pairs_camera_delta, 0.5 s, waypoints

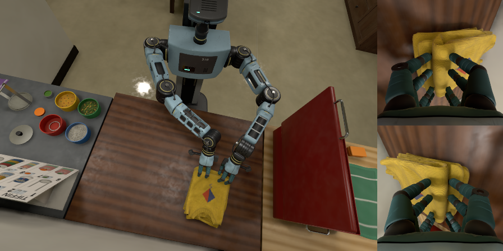R 74 235 917, -12 81 57, 17 -55 82, 32, tips 19 -24 131, 19 24 131, -19 24 131, -19 -24 131. L 175 265 916, -32 75 57, -17 55 -82, 32, tips 19 24 131, 19 -24 131, -19 -24 131, -19 25 131. Base. Camera 1783, 10 -38 -92

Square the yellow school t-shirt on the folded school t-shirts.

R: position x=-2 y=+7 z=+12 grip=+1 thumb thumb_x=+0 thumb_y=+0 thumb_z=+1 index index_x=+0 index_y=+0 index_z=+0 middle middle_x=+0 middle_y=+0 middle_z=+1 ring ring_x=+0 ring_y=+0 ring_z=+0 | L: position x=-2 y=+8 z=+12 rotation rx=-0.1 ry=+0.0 rz=+0.0 grip=+1 thumb thumb_x=+0 thumb_y=+0 thumb_z=+0 index index_x=+0 index_y=+0 index_z=+0 middle middle_x=+0 middle_y=-1 middle_z=+0 ring ring_x=+0 ring_y=+0 ring_z=+0
